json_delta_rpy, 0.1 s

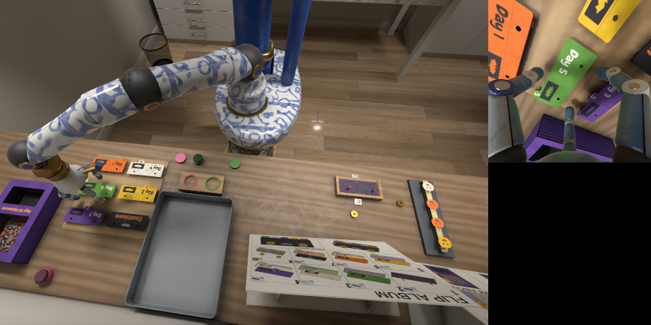R 451 -494 37, -1 -1 -100, 100 1 -1, 90, tips 0 -53 147, 46 27 147, -46 27 147. Base. Camera 671 71 746, -47 -7 -88, -11 99 -2

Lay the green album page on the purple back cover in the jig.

{"arm": {"position": {"x": -0.4, "y": -1.0, "z": -2.6}}}
